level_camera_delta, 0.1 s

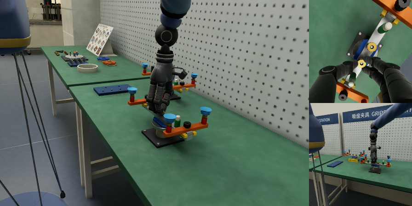R 47 340 782, 1 100 0, -55 0 -84, 11, tips 0 -18 175, 15 17 178, -15 14 176. Base. Camera 446, 2 38 92, 100 -6 0

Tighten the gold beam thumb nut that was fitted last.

R500500499500516500490t500538477i500467484m500473486
